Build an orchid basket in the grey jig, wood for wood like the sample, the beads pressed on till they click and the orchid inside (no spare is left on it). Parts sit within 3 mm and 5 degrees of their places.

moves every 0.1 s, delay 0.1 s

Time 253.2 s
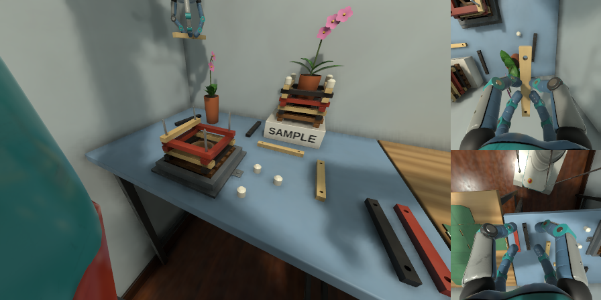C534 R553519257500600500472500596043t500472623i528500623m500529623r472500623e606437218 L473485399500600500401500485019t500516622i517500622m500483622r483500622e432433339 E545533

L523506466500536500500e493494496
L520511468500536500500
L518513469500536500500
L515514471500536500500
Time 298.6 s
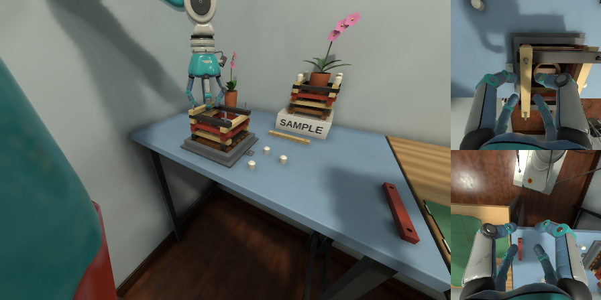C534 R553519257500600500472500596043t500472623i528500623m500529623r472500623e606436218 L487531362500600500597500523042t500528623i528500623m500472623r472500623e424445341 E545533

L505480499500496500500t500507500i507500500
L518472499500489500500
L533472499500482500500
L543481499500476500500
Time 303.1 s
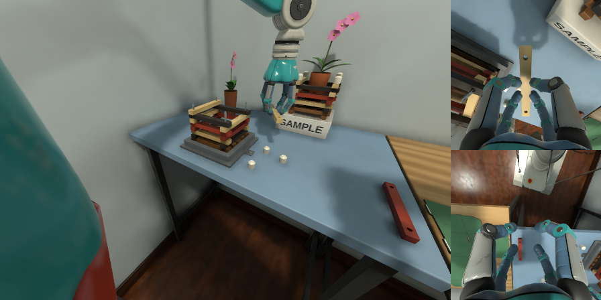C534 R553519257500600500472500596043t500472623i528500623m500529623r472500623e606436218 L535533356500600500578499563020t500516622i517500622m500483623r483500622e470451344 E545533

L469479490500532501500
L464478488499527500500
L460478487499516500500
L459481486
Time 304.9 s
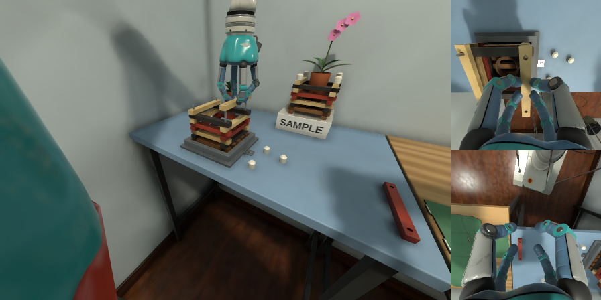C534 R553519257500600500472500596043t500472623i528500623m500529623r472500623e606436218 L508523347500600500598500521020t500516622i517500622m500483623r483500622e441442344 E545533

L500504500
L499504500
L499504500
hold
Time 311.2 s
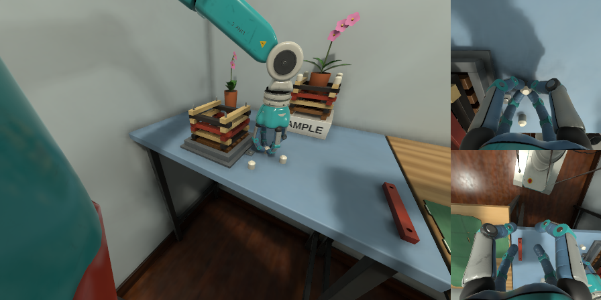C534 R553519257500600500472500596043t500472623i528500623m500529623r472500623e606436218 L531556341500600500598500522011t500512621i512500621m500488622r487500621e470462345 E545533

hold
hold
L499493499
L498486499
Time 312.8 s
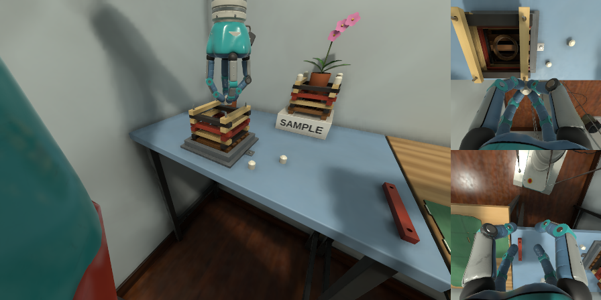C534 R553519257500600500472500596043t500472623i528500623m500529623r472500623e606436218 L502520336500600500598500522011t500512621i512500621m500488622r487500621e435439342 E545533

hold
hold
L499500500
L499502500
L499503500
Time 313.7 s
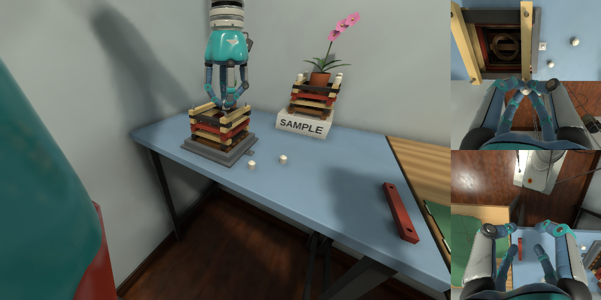C534 R553519257500600500472500596043t500472623i528500623m500529623r472500623e606436218 L502522336500600500598500522011t500512621i512500621m500488622r487500621e435440343 E545533

L499503500
L499503499
L500503499
L500503499
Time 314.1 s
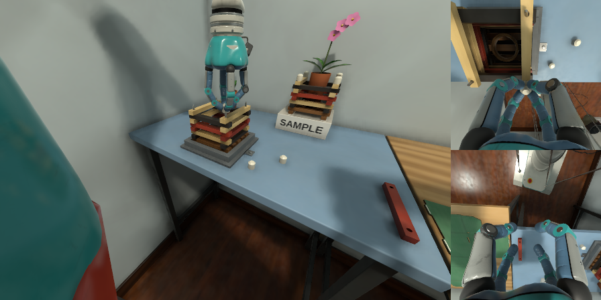C534 R553519257500600500472500596043t500472623i528500623m500529623r472500623e606436218 L501524336500600500598500522011t500512621i512500621m500488622r487500621e435441343 E545533

hold
L500499500500500499500
hold
hold
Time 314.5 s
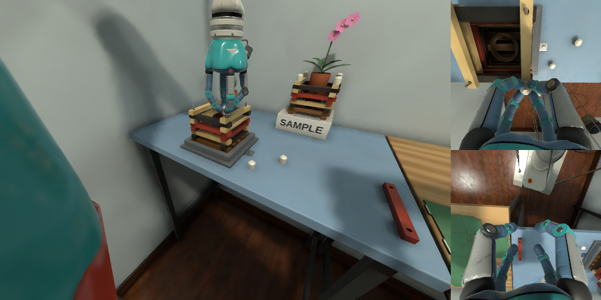C534 R553519257500600500472500596043t500472623i528500623m500529623r472500623e606436218 L502525336500600500598500522011t500512621i512500621m500487622r487500621e436441343 E545533

L500502500
L500505500
L500507500i466501472r535501471
L500506501
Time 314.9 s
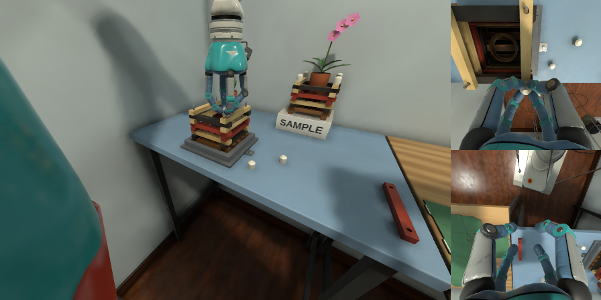C534 R553519257500600500472500596043t500472623i528500623m500529623r472500623e606436218 L502527336500600500598500522011t500512621i512500621m500487622r487500621e436442343 E545533

L500508501
L500509501
hold
Li466500470r535500470
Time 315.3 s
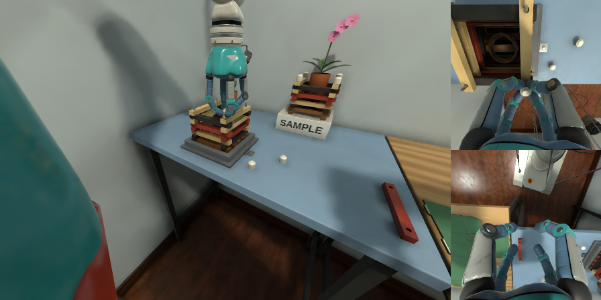C534 R553519257500600500472500596043t500472623i528500623m500529623r472500623e606437218 L502528336501600500598499522010t500511621i511500621m500487621r488500621e436443344 E545533

L500503501
L499499501
L500497501
L500496500e502494498
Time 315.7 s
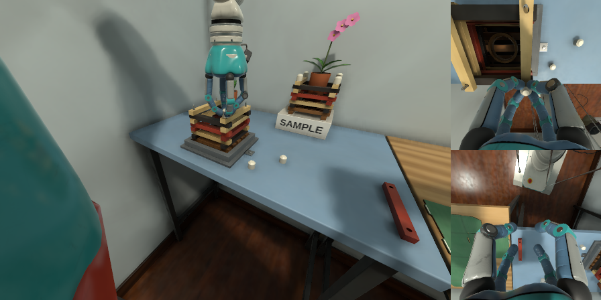C534 R553519257500600500472500596043t500472623i528500623m500529623r472500623e606436218 L501527336500600500598500522011t500511621i511500621m500487622r487500621e436443344 E545533

L500496500e501496499
hold
hold
hold
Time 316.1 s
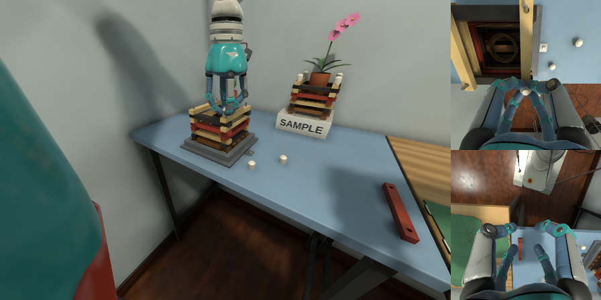C534 R553519257500600500472500596043t500472623i528500623m500529623r472500623e606436218 L502527336500600500598500522011t500512621i512500621m500487622r487500621e436442343 E545533

L499499499t500480487i472500479m500530478r529500479
L499500500t500493496i489500494m500512494r511500494
Lt500501500i501500500m500499500r499500500
L500499500t500502500i502500500m500498500r498500500
Lt500503500i503500500m500498500r498500500
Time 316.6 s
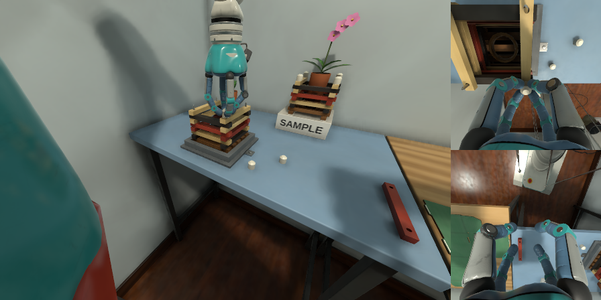C534 R553519257500600500472500596043t500472623i528500623m500529623r472500623e606436218 L501527336500600500598500522015t500513622i513500622m500485623r485500622e436442343 E545533

Lt500504500i503500500m500497500r497500500
Lt500512501i512500501m500487500r488500500
L500498500t500511501i512500501m500487500r487500500
L499492499t500509501i510500501m500491500r491500501
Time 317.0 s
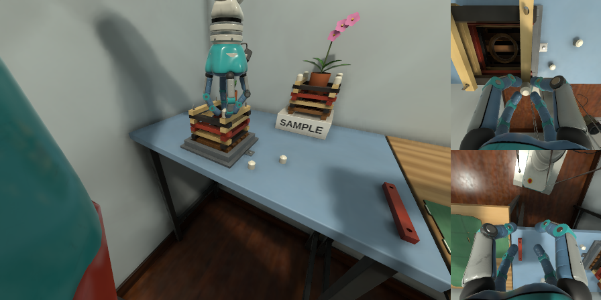C534 R553519257500600500472500596043t500472623i528500623m500529623r472500623e606436218 L502527336500600500598500522031t500522622i520500622m500478623r478500622e436442343 E545533

L500484498i506500501
L507474493
L515471486
L522493481
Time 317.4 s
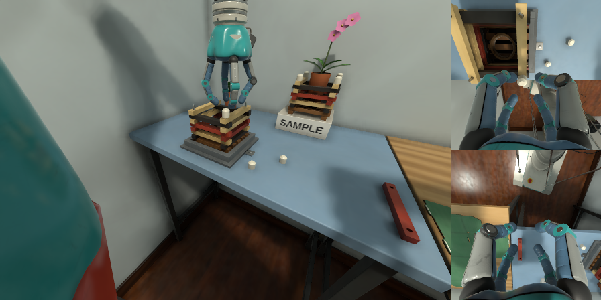C534 R553519257500600500472500596043t500472623i528500623m500529623r472500623e606436218 L504519334501600500598499522043t500528623i528500623m500472623r472500623e436439342 E545533

L525522479e539505504
L522539482
L517544486
L512545489500500500500
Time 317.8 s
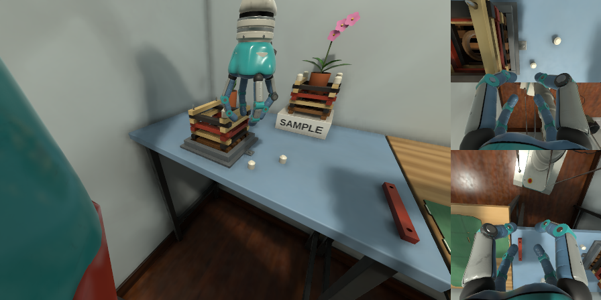C534 R553519257500600500472500596043t500472623i528500623m500529623r472500623e606436218 L514529326500600500598500522043t500528623i528500623m500472623r472500623e450441344 E545533

L508542493
L504532496
L501521498
L500509499
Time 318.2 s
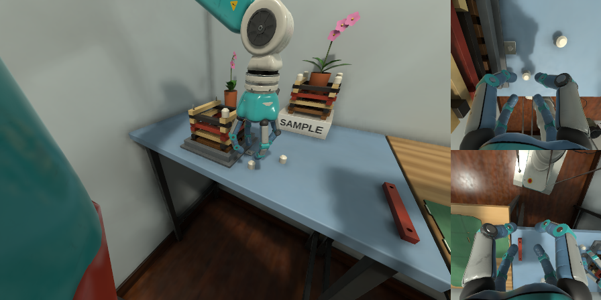C534 R553519257500600500472500596043t500472623i528500623m500529623r472500623e606436218 L517546323500600499598501522043t500528623i528500623m500472623r472500623e460451346 E545533

hold
hold
hold
L500508500501500500500t500492500i492500500m500507500r508500500e507504499
L501517500t500489500i488500500m500511500r512500500e510508499
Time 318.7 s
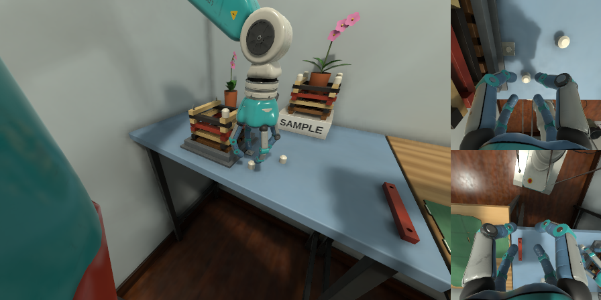C534 R553519257500600500472500596043t500472623i528500623m500529623r472500623e606436218 L518548323500600500598500522043t500528623i528500623m500472623r472500623e461453346 E545533

L501517500t500488500i488500500m500511500r512500500
L500513500t500489500i488500500m500512500r512500500
L499506500t500495500i494500500m500505500r506500500
L499502500t500496500i495500499m500505500r505500499
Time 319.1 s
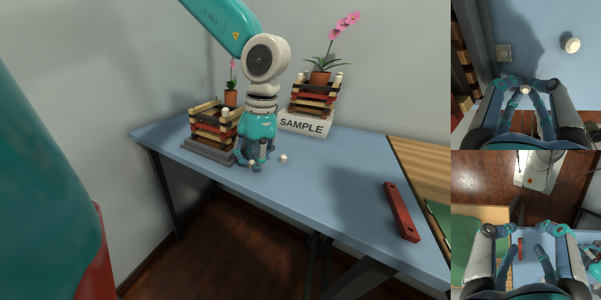C534 R553519257500600500472500596043t500472623i528500623m500529623r472500623e606436218 L518555323500600500598500522016t500514623i515500624m500484623r485500624e465456346 E545533

Lt500494497i490500495m500509496r509500495
Lt500484490i476500484m500524485r524500484
Lt500476483i466500473m500534473r534500473
Lt500478484i467500474m500533474r533500474
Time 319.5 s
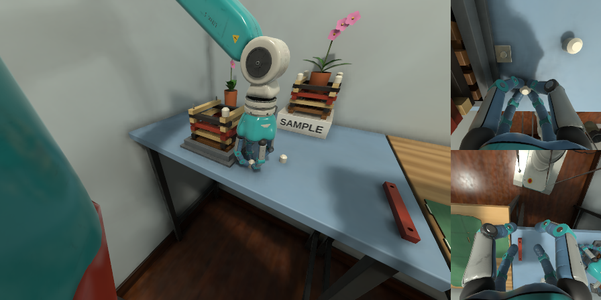C534 R553519257500600500472500596043t500472623i528500623m500529623r472500623e606436218 L518555324500600500598500522012t500511622i513500623m500486623r487500623e465457346 E545533

Lt500477483i466500472m500535471r534500472
Lt500476482i465500470m500536469r535500470
Li464500469m500537468r536500469
Lt500476481i464500468m500537467r536500468
L500497499
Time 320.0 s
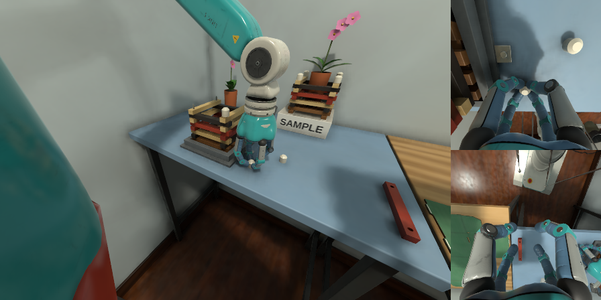C534 R553519257500600500472500596043t500472623i528500623m500529623r472500623e606436218 L518556324500600500598500522011t500510622i512500622m500486623r488500622e465457346 E545533

L500494499
L500488500
L503477504500496500500t500476481i464500467m500538465
L508467509500490500500
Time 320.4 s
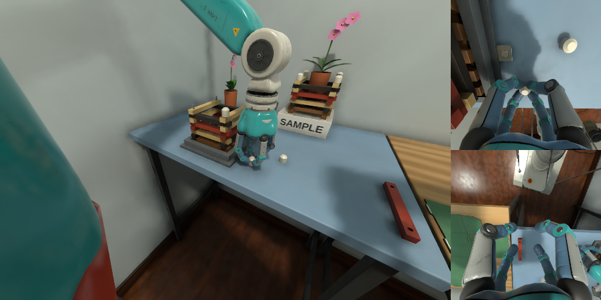C534 R553519257500600500472500596043t500472623i528500623m500529623r472500623e606436218 L518552324500600500597500523011t500510621i512500622m500486623r488500622e464456346 E545533

L512462517500485500500
L513462525500480500500
L511462531500477499500
L506464533500476499500
